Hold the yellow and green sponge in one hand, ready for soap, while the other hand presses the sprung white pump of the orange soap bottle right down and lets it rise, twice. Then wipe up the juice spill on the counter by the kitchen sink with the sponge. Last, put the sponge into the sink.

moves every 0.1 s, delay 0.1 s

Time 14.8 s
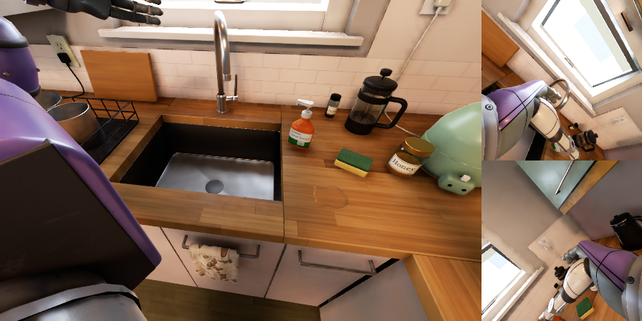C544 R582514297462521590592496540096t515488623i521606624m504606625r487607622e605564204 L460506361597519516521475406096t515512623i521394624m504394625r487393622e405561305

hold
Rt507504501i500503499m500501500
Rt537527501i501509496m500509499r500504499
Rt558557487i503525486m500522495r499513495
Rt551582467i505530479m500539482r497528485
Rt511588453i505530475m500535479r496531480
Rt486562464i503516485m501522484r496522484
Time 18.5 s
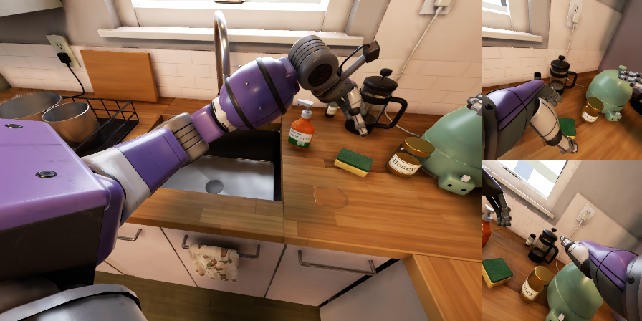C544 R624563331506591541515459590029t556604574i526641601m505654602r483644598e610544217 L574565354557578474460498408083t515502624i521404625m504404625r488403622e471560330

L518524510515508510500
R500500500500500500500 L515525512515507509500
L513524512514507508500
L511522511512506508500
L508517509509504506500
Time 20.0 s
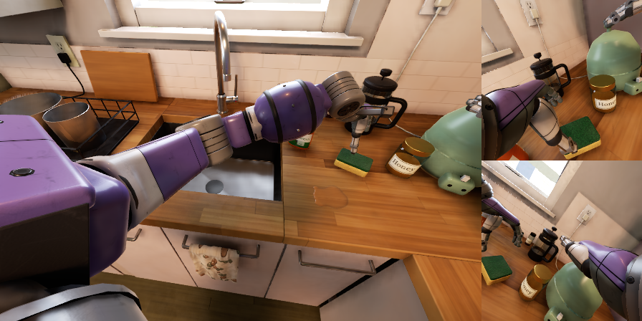C544 R625563331506591540514459590029t556604574i526641600m505654602r483644598e610543217 L584585362534594496443517420083t515502624i521404625m504404625r488403622e482561328

L507530498t500498500m500501500r500501500
L506531498t500495501i500502500r500503500e503510494
L504528499t500485501i500508501m500504500r500507500
L504522499t500495500i500505500m500505500r500505500
L503518499i500504500m500505500r500504500
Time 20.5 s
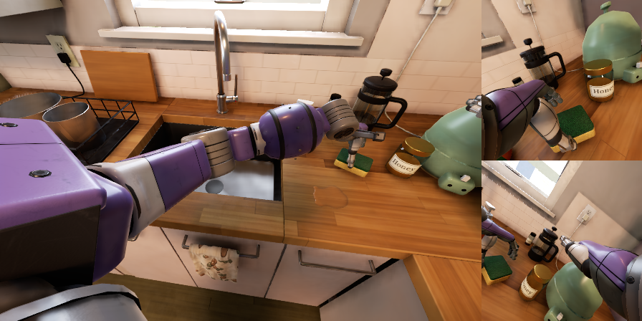C544 R624563331506591540514459590029t556604574i526641600m505654602r483644598e610543217 L587600361534594496443517420071t515493625i521409626m504407625r488408621e484566324

L502511500t500502500i500498500m500501500r500504500
Lt500488500i500505500m500504500r500505500
Lt500501500i500501500m500501500r500501500
Lt500492500i500505500m500503500r500502500
Lt501479497i500512499m500508499r500504500
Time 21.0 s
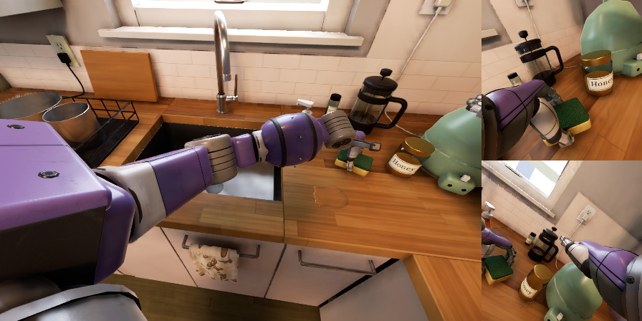C544 R624563331506591540514459590029t556604574i526641600m505654602r483644598e610543217 L588604361534594496443517420064t515491625i521412626m504412625r488412621e485567323

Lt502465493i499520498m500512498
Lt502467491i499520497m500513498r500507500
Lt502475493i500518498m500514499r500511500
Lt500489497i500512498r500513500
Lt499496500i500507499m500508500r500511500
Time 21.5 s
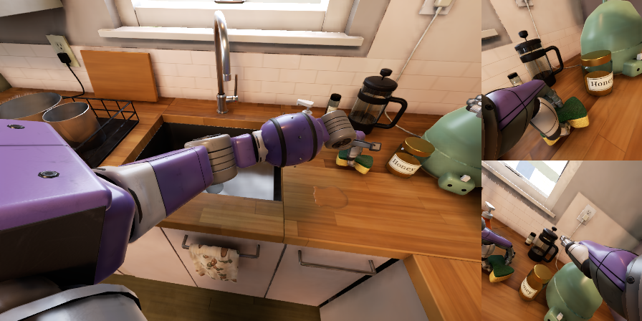C544 R624563331506591540514459590029t556604574i526641600m505654602r483644598e610543217 L588604361534594496443517420028t517469622i520427625m504424624r487420622e485567323

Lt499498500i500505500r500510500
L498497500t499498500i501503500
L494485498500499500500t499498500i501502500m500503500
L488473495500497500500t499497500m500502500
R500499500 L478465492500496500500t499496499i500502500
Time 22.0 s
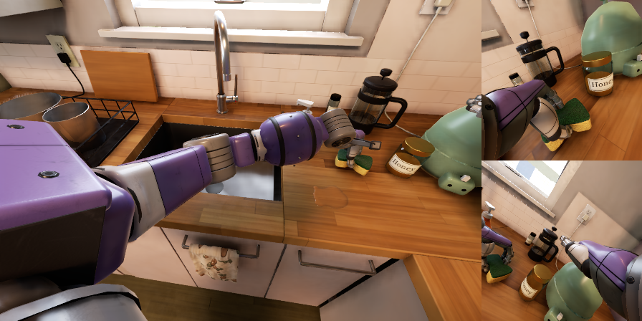C544 R624563331506591540514459590029t556604574i526641600m505654602r483644598e610543217 L586600361534594496444517419037t516479625i521426625m504427625r487429622e482566325

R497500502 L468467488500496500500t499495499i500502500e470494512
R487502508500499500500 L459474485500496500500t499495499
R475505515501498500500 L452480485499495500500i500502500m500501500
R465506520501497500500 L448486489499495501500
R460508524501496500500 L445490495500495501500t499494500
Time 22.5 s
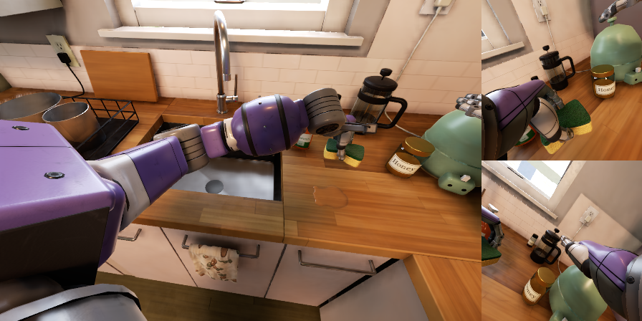C544 R617564335505591541512458590029t556604574i526641600m505654602r483644598e609545221 L566585354535594500451518414042t516483625i521425626m504427626r487429622e462565329

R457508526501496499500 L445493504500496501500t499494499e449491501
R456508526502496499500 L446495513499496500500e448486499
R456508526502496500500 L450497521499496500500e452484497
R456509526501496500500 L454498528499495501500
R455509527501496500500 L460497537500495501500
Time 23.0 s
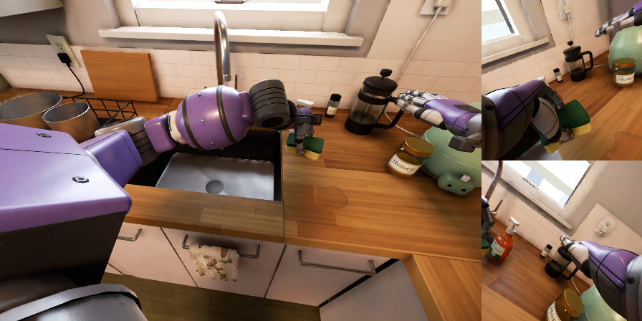C544 R594569349502590544505456590029t556604574i526641600m505654602r483644598e602549235 L539582360534594502459517411044t516484625i521425626m504426626r487429622e436559328

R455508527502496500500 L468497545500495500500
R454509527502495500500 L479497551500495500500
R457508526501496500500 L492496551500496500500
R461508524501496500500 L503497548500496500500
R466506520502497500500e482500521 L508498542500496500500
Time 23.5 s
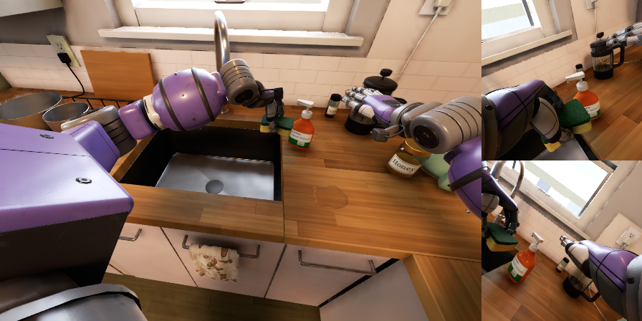C544 R570573363499589545499455589029t556604574i526641600m505654602r483644598e591552249 L527581384534594505466517407044t516484625i521425626m504426626r487429622e436556329

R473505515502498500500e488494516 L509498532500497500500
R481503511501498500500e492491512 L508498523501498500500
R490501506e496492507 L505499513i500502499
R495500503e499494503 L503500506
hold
